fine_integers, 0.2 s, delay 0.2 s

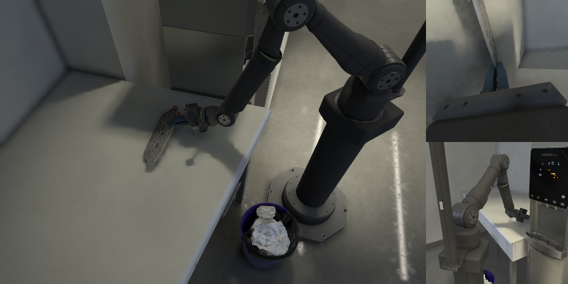R 622 -320 38, 66 -62 -42, 31 -29 91, 5. Camera 864 397 879, -30 -53 -79, -87 50 0
62219,-31985,3778,18752,8095,5128,492

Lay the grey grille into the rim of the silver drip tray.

57569,-30784,8262,16572,8660,6374,213
